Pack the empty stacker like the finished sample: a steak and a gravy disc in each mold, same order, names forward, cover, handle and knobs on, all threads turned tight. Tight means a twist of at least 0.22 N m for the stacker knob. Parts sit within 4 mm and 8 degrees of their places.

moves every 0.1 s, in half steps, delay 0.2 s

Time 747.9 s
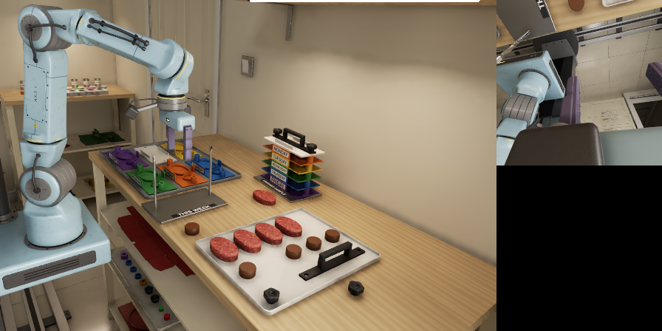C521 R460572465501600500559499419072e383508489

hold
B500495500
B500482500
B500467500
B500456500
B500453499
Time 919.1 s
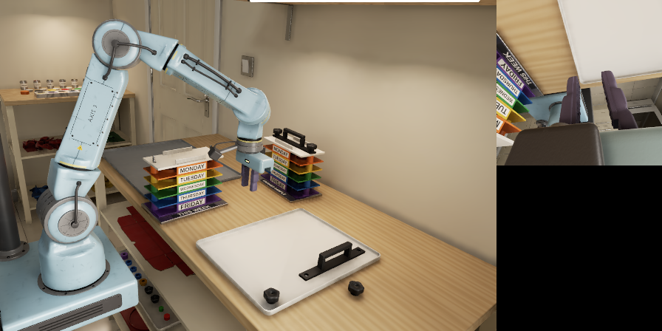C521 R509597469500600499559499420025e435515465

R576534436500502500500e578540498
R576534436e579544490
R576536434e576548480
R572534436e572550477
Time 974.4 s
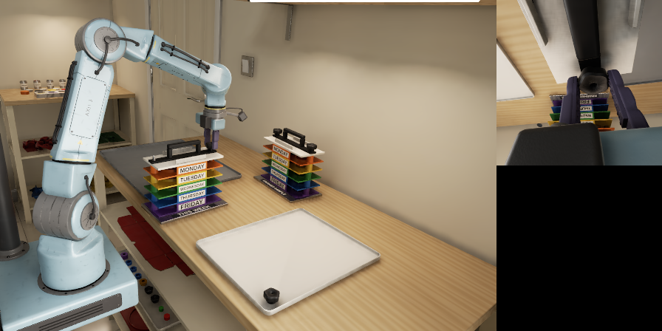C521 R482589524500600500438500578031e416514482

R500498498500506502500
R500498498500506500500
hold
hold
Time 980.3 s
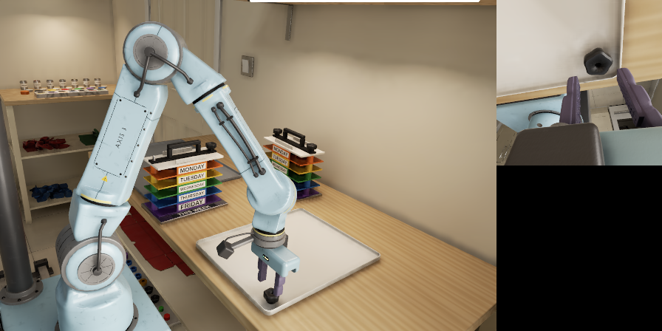C521 R518623410500600500558500418041e463513421

hold
R500500500
hold
hold
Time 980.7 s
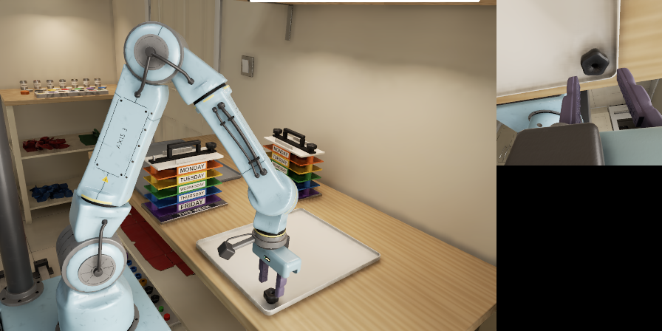C521 R518623410500600500558500418041e463513421

R504514500500488500500
R506526499500478500500
R508532497500484500500
R506528495500494500500
R504516498
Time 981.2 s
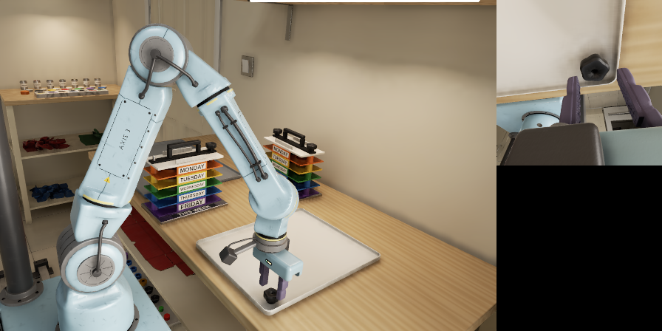C521 R519626410500600500564500423041e466514421

hold
hold
R500500500500500500460
hold
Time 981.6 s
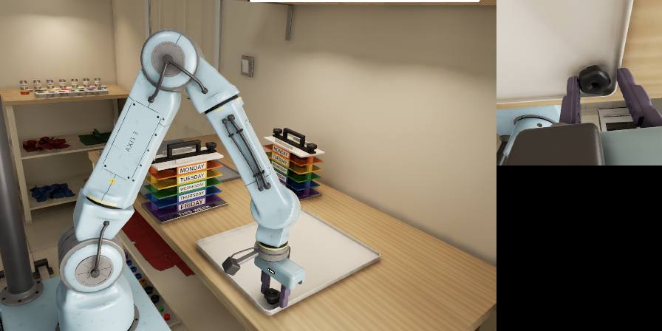C521 R520630409500600500566500425041e470516422

hold
hold
hold
hold
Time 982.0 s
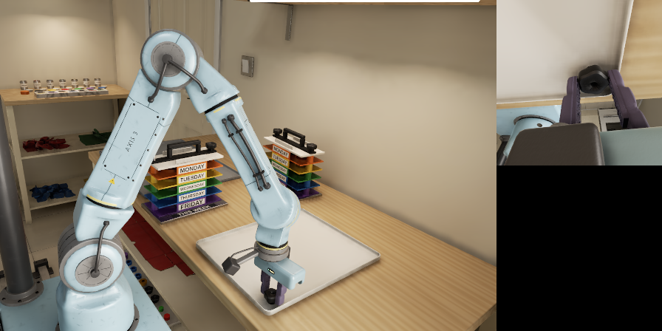C521 R520630409500600500566500425031e470516421

hold
hold
R500482500
R500462500
R500454500
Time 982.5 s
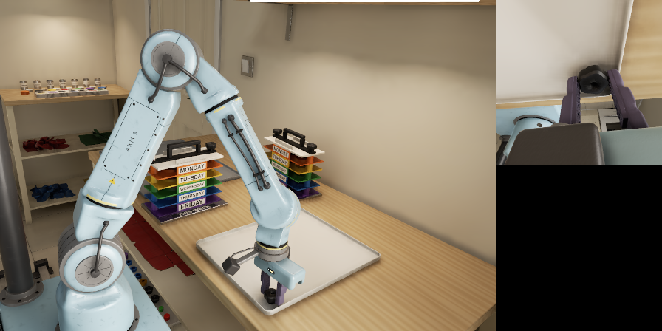C521 R520630409500600500566500425031e470516421

R502460500
R500476500
hold
hold
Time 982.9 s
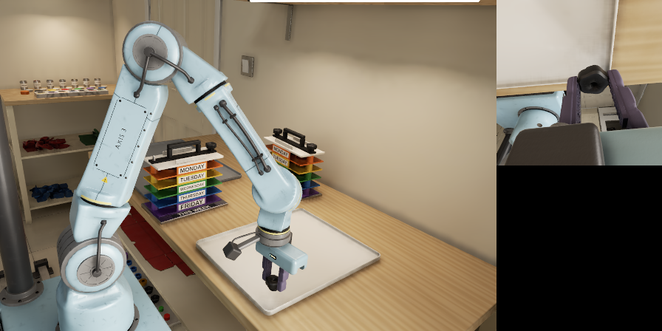C521 R520621409500600500566500425031e463513420

hold
R479484526500474500500
R455468553500448500500
R440458566500434500500
R441458568500430500500
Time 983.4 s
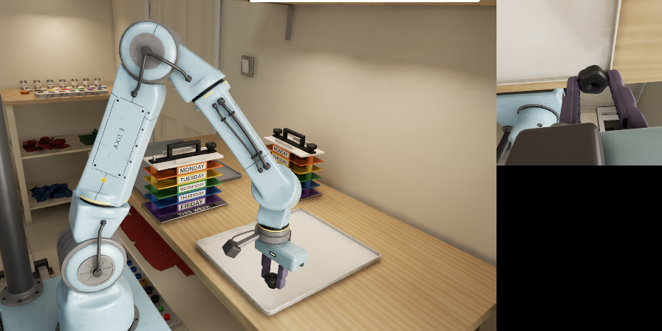C521 R518620411500600500572500430031e460512419

R439458570500430500500
R439458570500430500500
R439458572500428502500
R439458570502430502500
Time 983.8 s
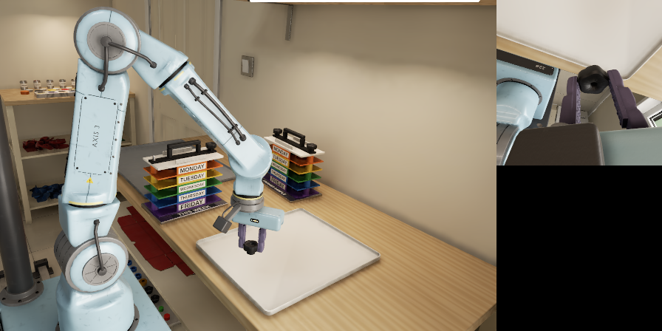C521 R505610426501600499597499474031e444508412

R439456570502428502500
R439456570500430502500
R439458572500430502500
R439458570500430502500
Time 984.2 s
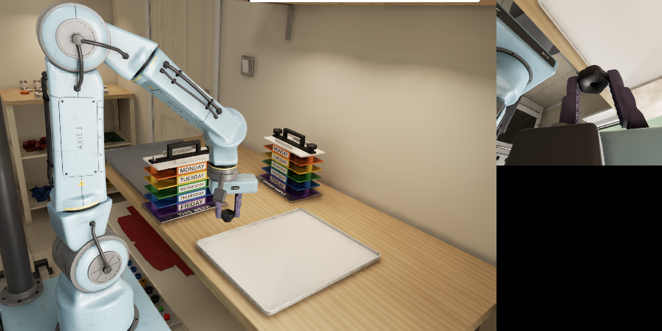C521 R491601441501600500596499528031e432507405

R441458570502430502500
R439458572502428502500
R439458572500430502500
R437456575500428500500
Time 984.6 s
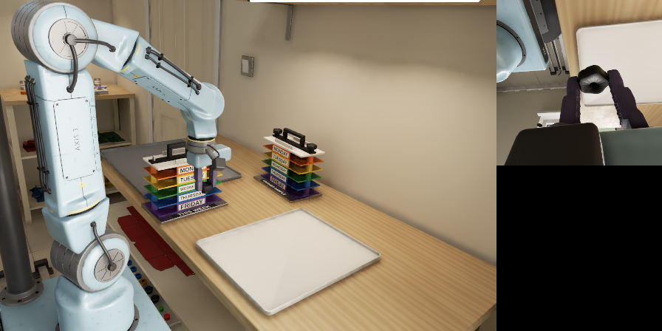C521 R478592456500600500568500573031e428507402

R439458572500428500500
R441458570500430502500
R439458572500430502500
R437462573500430502500
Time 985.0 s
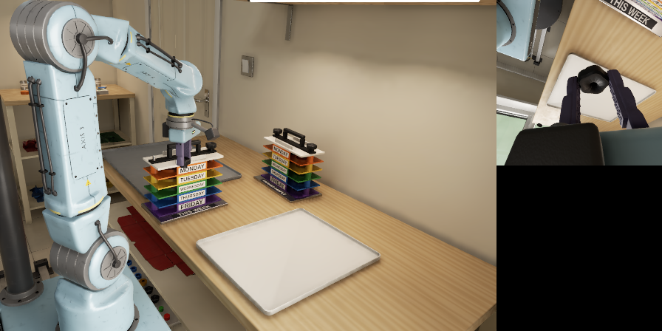C521 R464582472501600500521500598031e429507403

R441488568500434502500
R446516564502436500500
R459542548502450500500
R473550531502468500500
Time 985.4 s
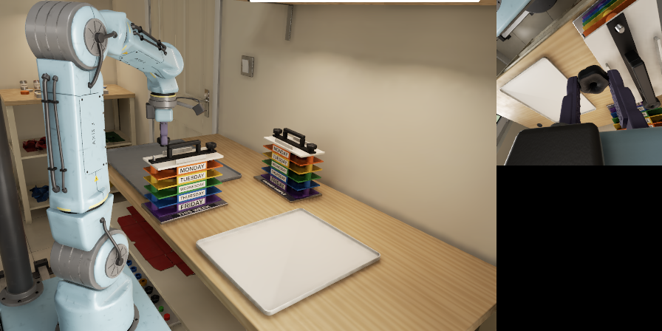C521 R451575487500600500469501595031e431507410

R487536515500484500500
R496512504500496500500
hold
R502500500
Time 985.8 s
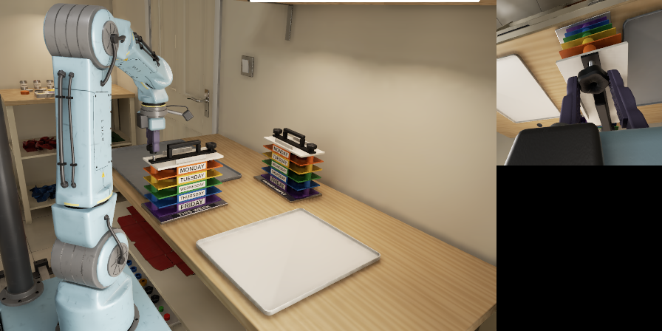C521 R444584495501600500445501583031e432508418

hold
hold
R502504502
R502508504
R502510504
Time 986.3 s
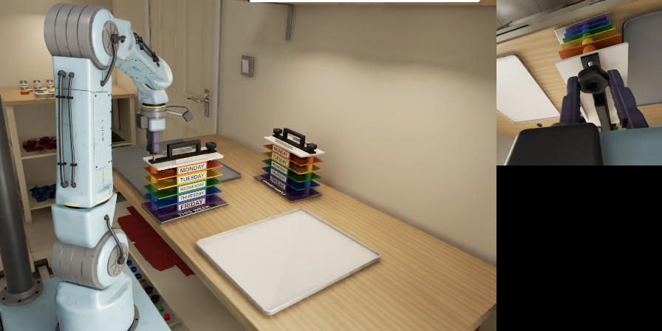C521 R444584494501600500445500583031e433508418

R502508502
R500506500
R500506500
hold
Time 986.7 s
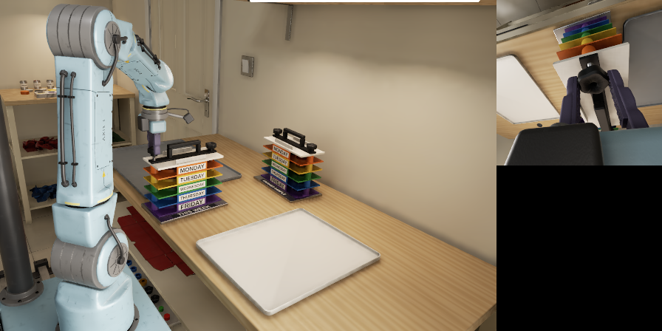C521 R445586495501600500445500583031e433508419

R500502500
hold
hold
R500506500
R500512498500506500500
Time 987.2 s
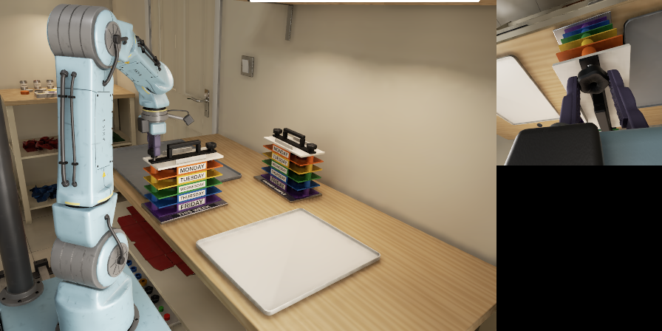C521 R445587495501600500445500583031e433508420

R496510496500542502500
R492504497500580500500
R490504497498594500500
R490504499500596500500
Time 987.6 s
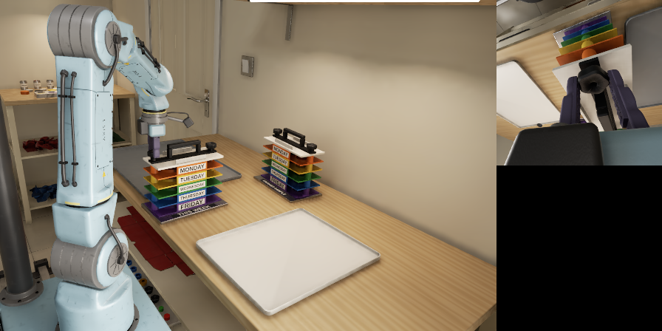C521 R444588495501600500456500590031e433508420

R490504501500598500500
R490504503498596500500
R493504507498596500500
R493504509500598500500
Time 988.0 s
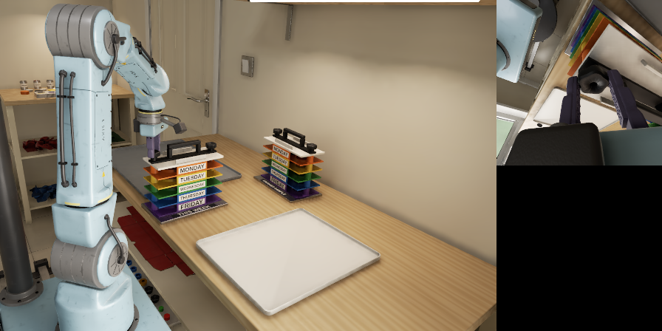C521 R441588494500600500525500597031e432508419

R495504511498598500500
R497504510498596500500
R499504512498596498500
R501504512498598498500
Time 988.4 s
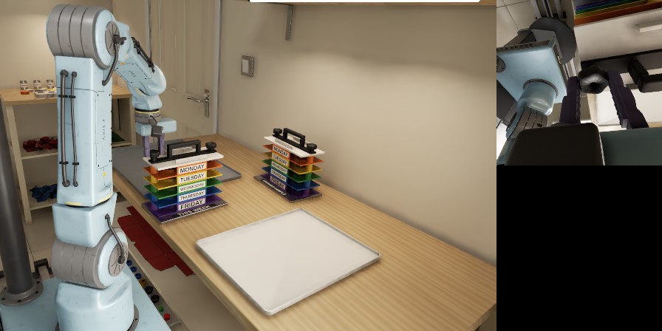C521 R439588496500600500582500557031e432508421

R503504514498598500500
R505504514498602498500
R509504513498602498500
R511504511498598498500
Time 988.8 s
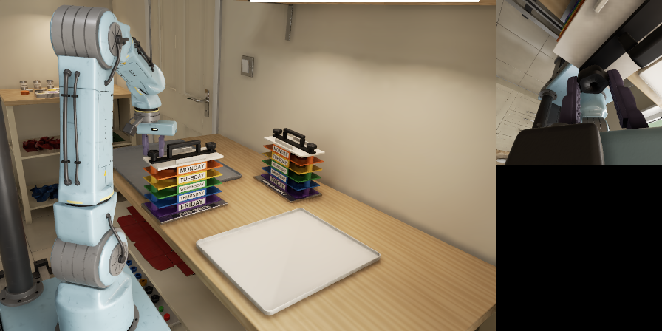C521 R438588499500600500599500489031e433508423

R513504509498602498500
R515504509498604498500
R517504506498604498500
R518504502498608498500
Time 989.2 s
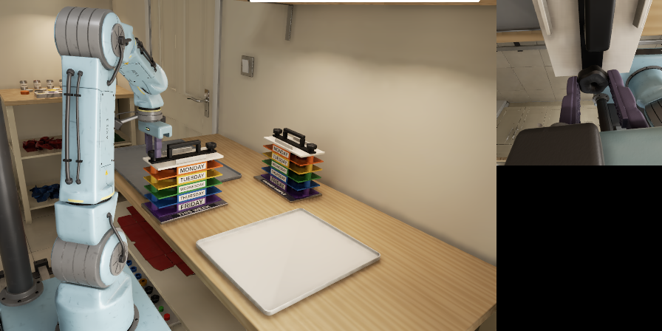C521 R440588501500600501565501424031e433509425

R518504500498606498500
R518504498498604498500
R518504494498606498500
R515504492498606500500
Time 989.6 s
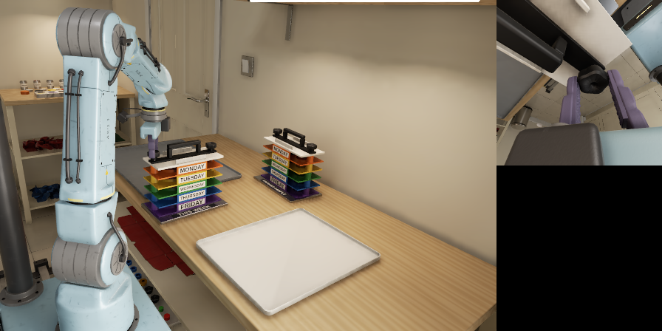C521 R442588502500600501494501400031e433509426

R515504490498604500500
R511504489498602500500
R509504487498604500500
R507504485498600500500
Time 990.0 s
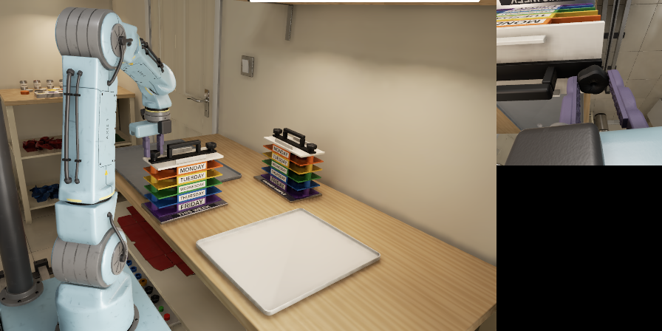C521 R445588501500600501425501434031e433509426

R505504485498602500500
R503504488498592500500
R501504492498556500500
hold
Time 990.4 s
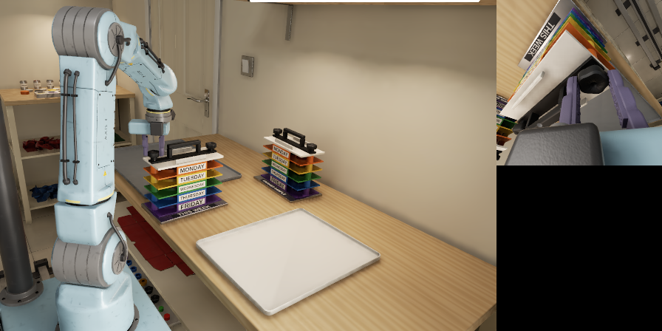C521 R446588498500600501400500503031e433508423

hold
R500500500500500500500
hold
hold
hold
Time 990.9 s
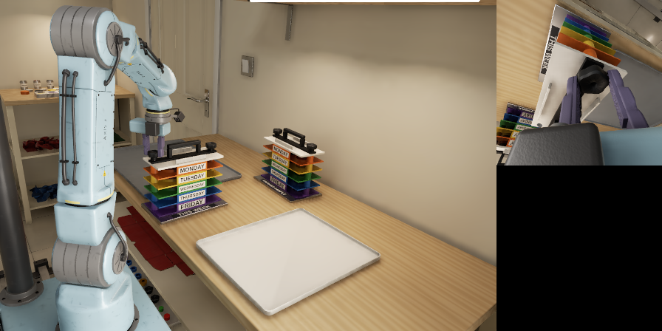C521 R446588497500600501404500527031e433508422

hold
R500500500500500500510
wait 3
R502500502498490500500
R508500503498466500500
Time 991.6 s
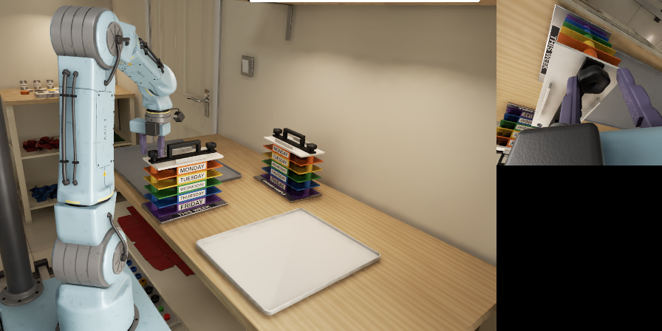C521 R446588497500600501404500527041e433508422

R511502509498440500500
R505502514500418502500
R500502516500404502500
R493500515500398500500
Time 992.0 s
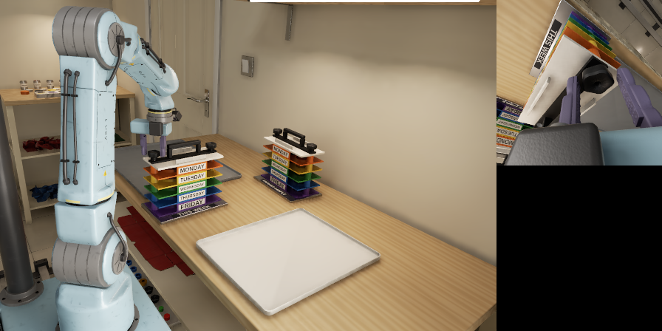C521 R447588498500600500400500504041e433508424

R491500515500398500500
R489500513500398500500
R485500512500396502500
R483500508500394502500
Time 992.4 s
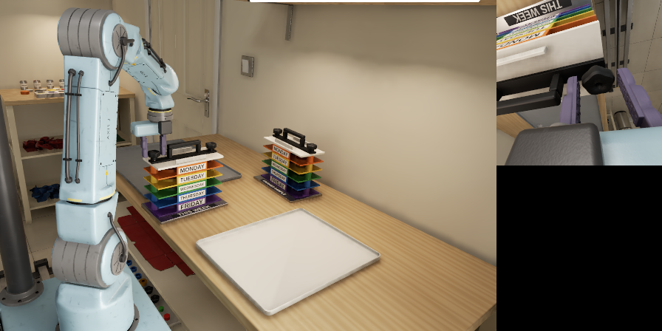C521 R446588502500600500424500435041e434509427

R482500506500394500500
R482500502500392500500
R482500498500392502500
R483500494500396502500
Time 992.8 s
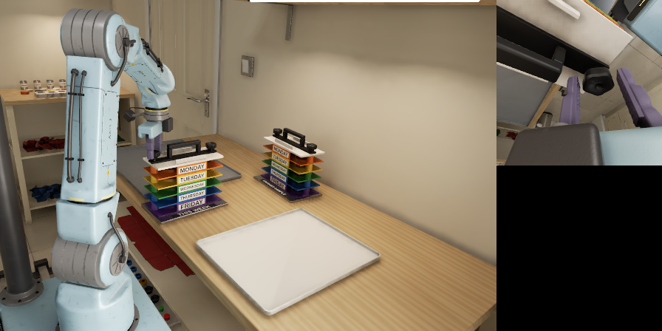C521 R443588503500600500492500400041e434509428

R485500489502396500500
R487500487502398500500
R488500485500398500500
R492500485500400500500
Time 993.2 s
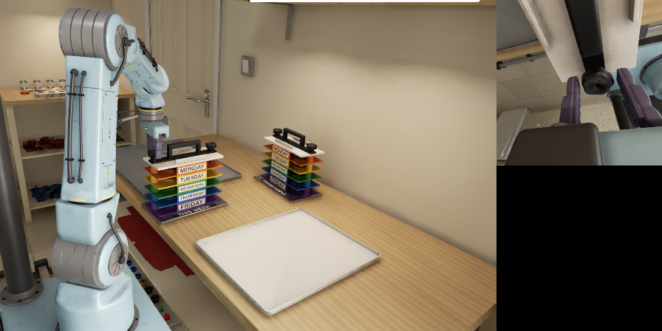C521 R439589502500600500565500424041e434509426

R494500484500402502500
R498500482500404502500
R502500484500404500500
R504498483500402500500
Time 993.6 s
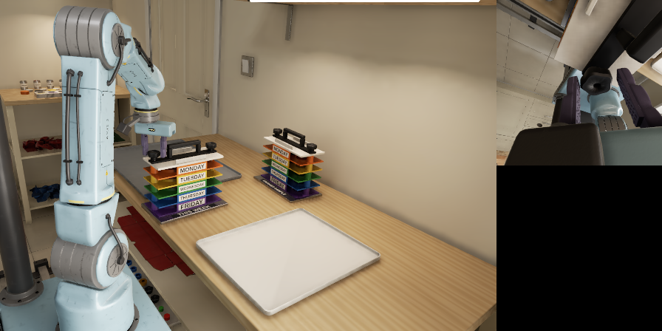C521 R438589499500600500599500490041e433508423

R509500485500404500500
R511500487500408500500
R511500489500408500500
R513500491500406502500
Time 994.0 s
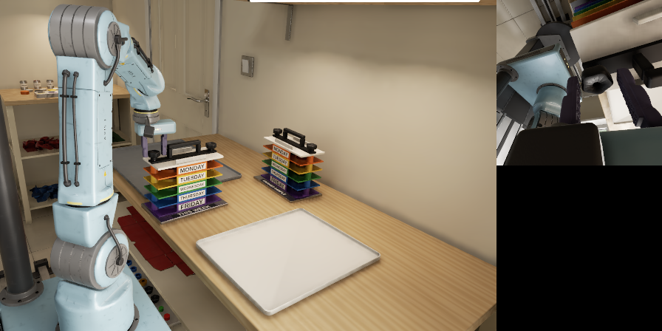C521 R439589495500600500582500558041e433508420

R516500494500408502500
R516500496502408500500
R516500498502408500500
R516500500500408502500
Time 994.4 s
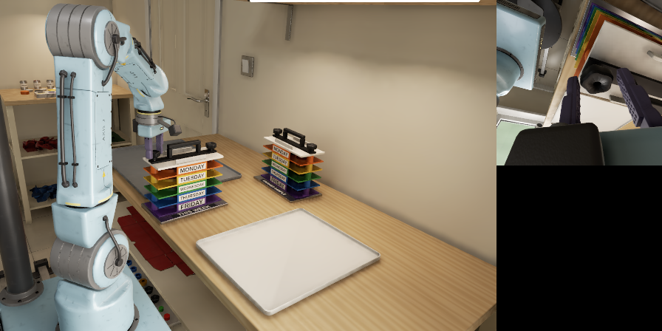C521 R441589494500600500525500597041e433508419

R515500507500408502500
R513500509500414500500
R507500505500450500500
R502500502500484500500
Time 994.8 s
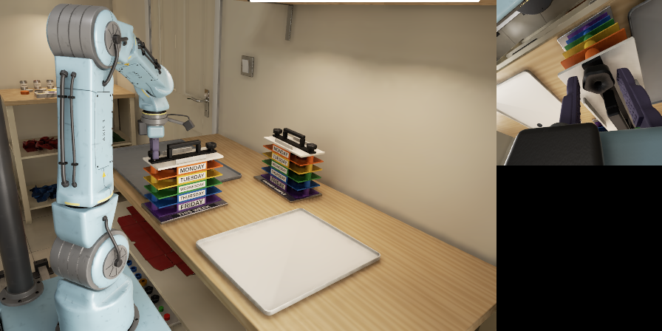C521 R445589494500600500457500590041e433508419

hold
hold
R498500502500498500500
R494500505500496500460
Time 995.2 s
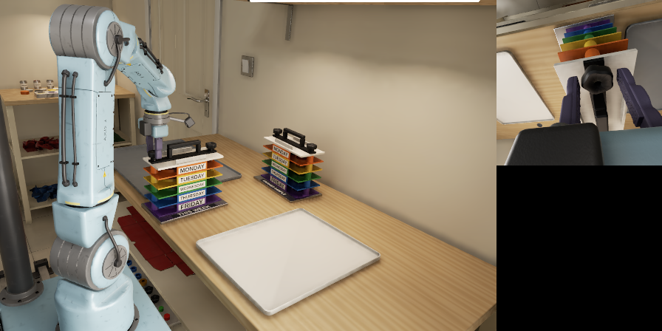C521 R446588494500600500438500579041e434508420

hold
hold
hold
R500500498500508500500
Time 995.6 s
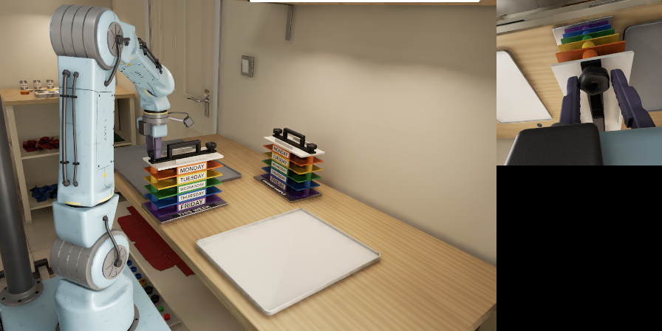C521 R445588495500600500437500577032e434508420

R496500496500540500500
R491500495500574500500
R489500495500592500500
R488500497500594500500
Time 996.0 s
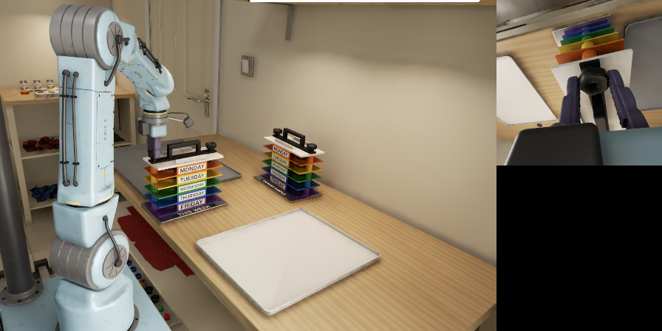C521 R444589495500600500447500585031e434508420

R488500499500594498500
R488500501498594498500
R488500503498596500500
R488500505498596498500
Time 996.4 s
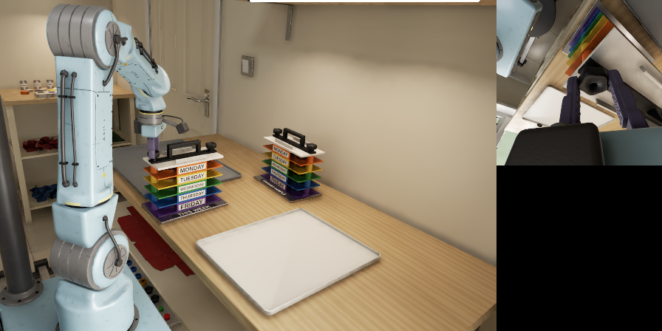C521 R442589494500600500514500599031e433508419

R491500507498596498500
R491500509498596500500
R493500511498596500500
R495500513498598500500
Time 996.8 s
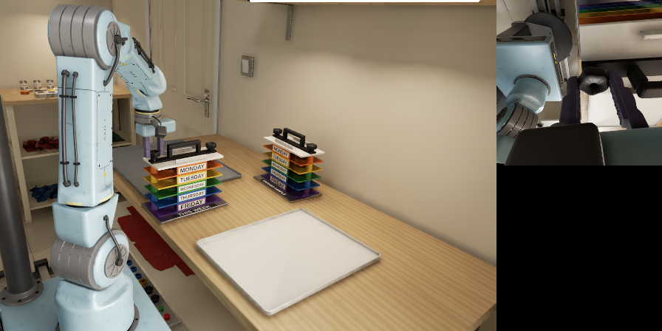C521 R439589496500600500575500566031e433508420

R497500512498598500500
R501500514498600500500
R503500514498598500500
R505500512498598500500
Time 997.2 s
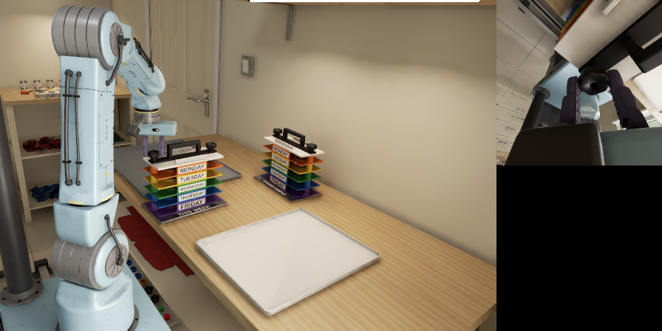C521 R438589498500600501600500498031e433508423

R507500511498600500500
R511500509498602500500
R513500509498604498500
R513500505498604498500
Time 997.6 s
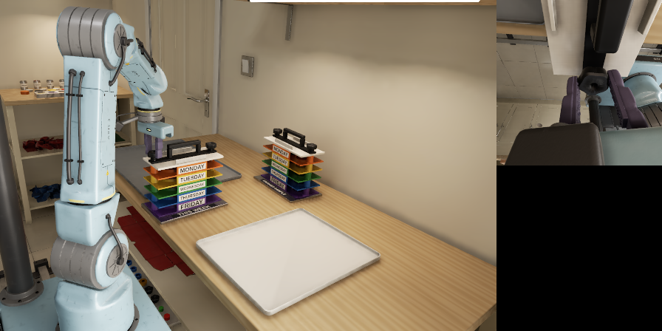C521 R439589501500600500573500432031e434509425

R514500503498604498500
R514500501498604498500
R514500497498604498500
R514500495498604500500
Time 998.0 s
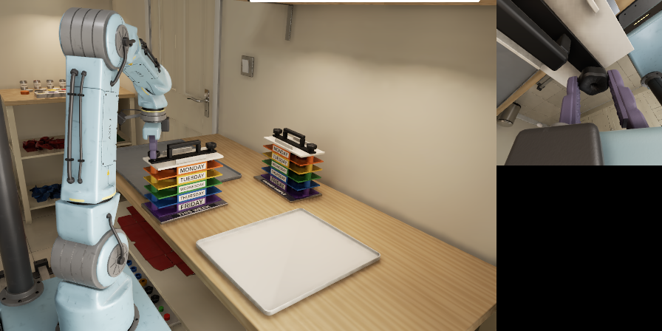C521 R442589502500600501504501400031e434509426

R513500493498604500500
R511500491498604500500
R509500489498602500500
R507500487498600500500
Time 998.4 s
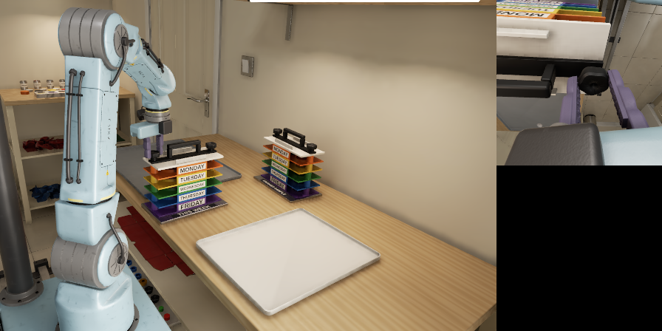C521 R445589501500600501433501426031e434509426

R505500485498600500500
R501500488498592500500
R501500492498560500500
hold
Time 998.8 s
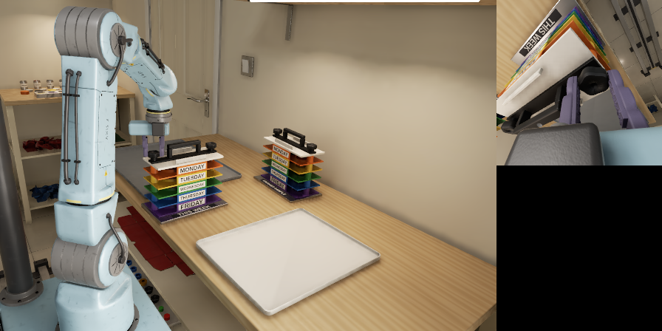C521 R446589499500600501400500492031e434508424

hold
hold
R500500500498500500510
hold
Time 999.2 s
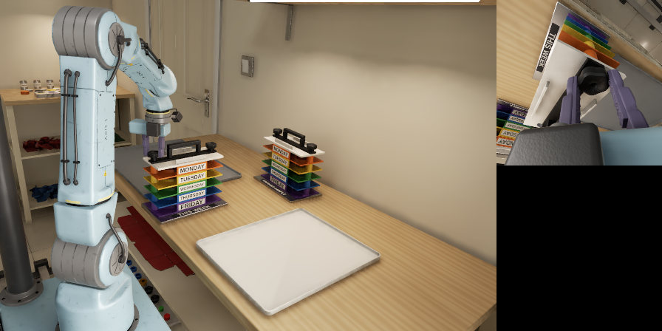C521 R446589498500600501402500519031e434508423

hold
hold
R502500502500486500500
R507500505500462500500
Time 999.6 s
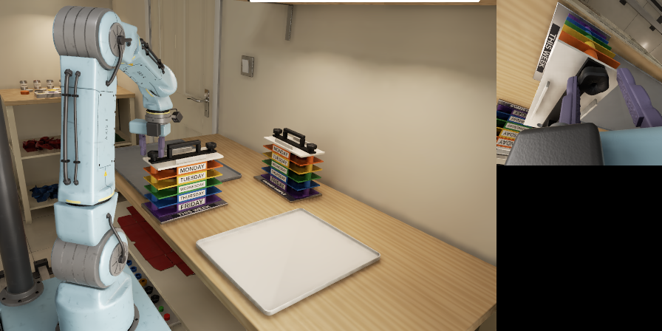C521 R446589498500600500402500519041e434508423

R507500509500438502500
R503500514500416502500
R495500515500404500500
R491500515500400500500
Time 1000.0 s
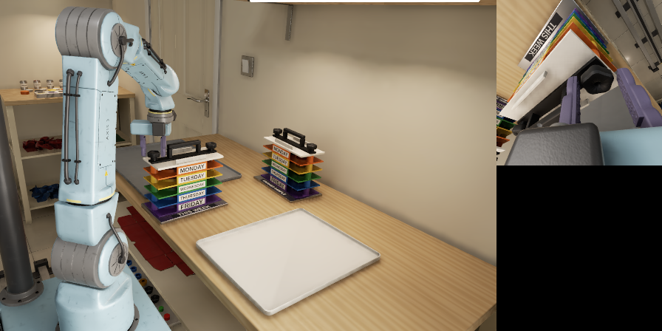C521 R447589499500600500401500484041e434509424

R489500515500400500500
R487500513500396502500e495502511
R483500510500394502500
R482500506500394500500
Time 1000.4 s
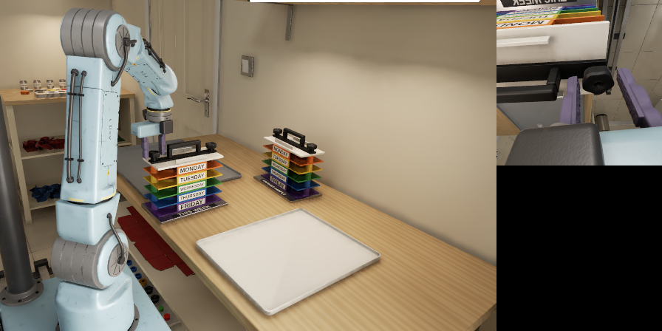C521 R445589502500600500439500421041e435509427

R484500502500394500500
R482500498500396502500
R481500496500394502500
R483500494502396500500
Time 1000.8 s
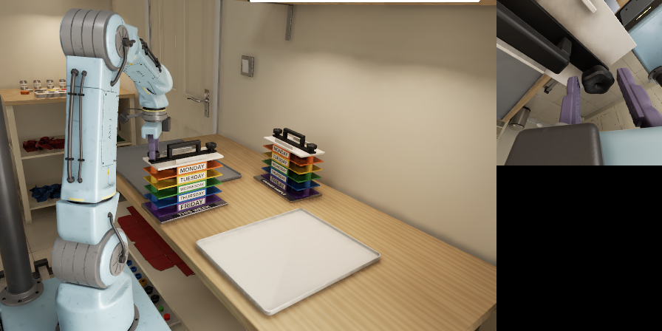C521 R442589503500600500514500401041e434509428

R487500489502398500500
R488500485500400500500
R490500485500400500500
R494500484500400500500
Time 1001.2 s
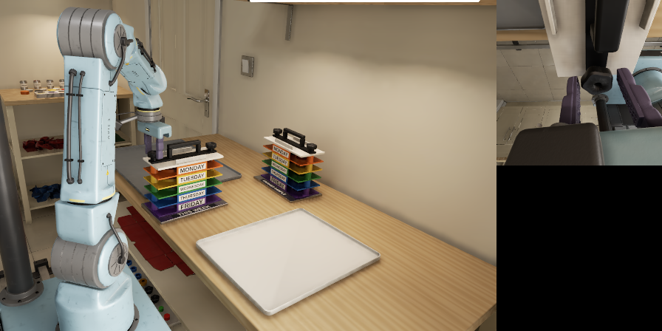C521 R438589501500600500579500439041e434509426

R496500482500402502500
R500500484500404502500
R504498483500406500500
R506500483500406500500
